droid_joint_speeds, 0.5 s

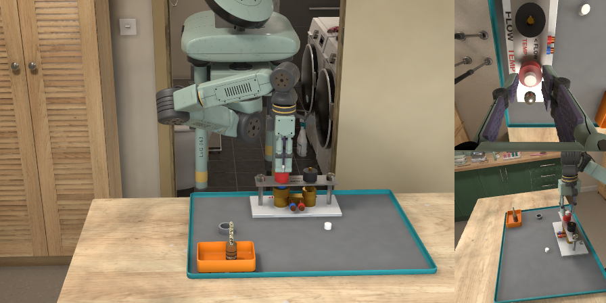R joints 46 112 -63 106 -61 108 -20, 623 95 147, 0 0 -100, 100 0 0, 36. Torso joints 579. Base. Camera 2307 -104 879, -92 2 -38, 3 100 0

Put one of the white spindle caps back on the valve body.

[-0.01, 0.03, 0.02, -0.05, 0.02, 0.03, -0.02, 0.70, 0.000, 0.000, 0.000, 0.000]
